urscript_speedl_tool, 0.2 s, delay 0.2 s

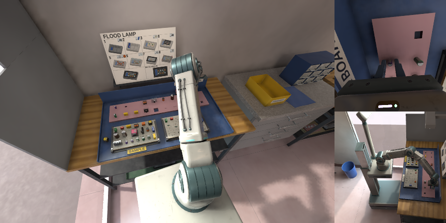R 171 692 727, 0 100 0, 23 0 -97, 24. Base. Head -18 51. Camera 1531, 0 78 63, 100 0 0

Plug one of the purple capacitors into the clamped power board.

speedl(in_tool([0.000, 0.000, 0.000, 0.00, 0.00, 0.00]), a=5)
rq_move(255)
set_base([0.000, 0.000, 0.00])
set_head([0.00, 0.00])
